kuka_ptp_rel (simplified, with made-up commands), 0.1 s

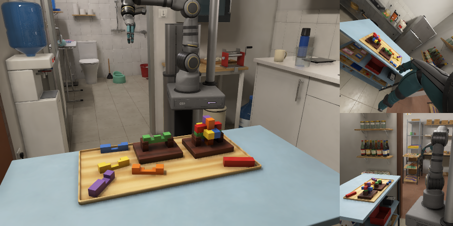R joints 67 -10 -17 97 34 88 -83, 183 -288 1170, 0 0 -100, 100 0 0, 81, tips 13 -10 103, 18 89 104, 3 90 105. Torso joints 525. Base. Camera 1427 -228 1274, -93 9 -35, 10 100 0

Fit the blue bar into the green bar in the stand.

PTP_REL {A1 0.00, A2 -0.11, A3 0.01, A4 0.14, A5 0.03, A6 -0.05, A7 -0.01}
